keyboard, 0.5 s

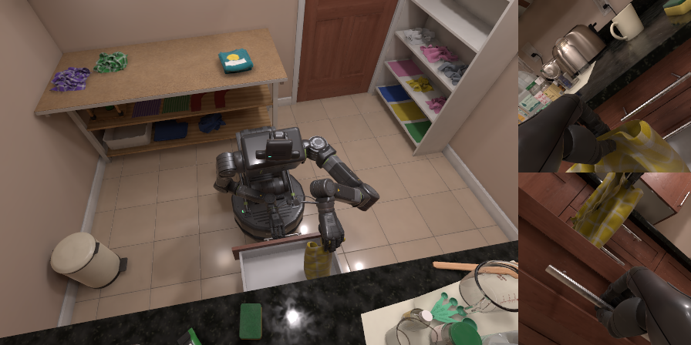R 69 1359 570, 16 62 -77, 13 -78 -61, 0, tips 15 45 122, 21 52 125, 4 47 122, -13 48 122, -27 58 108. L 210 979 374, 6 94 -34, -15 34 93, 0, tips 16 -38 125, 19 -53 126, 4 -53 125, -12 -46 121, -28 -49 109. Base. Camera 1863, -3 80 60, 100 4 0

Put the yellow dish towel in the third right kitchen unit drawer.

R> a2 w15 i1 little -1 0 0
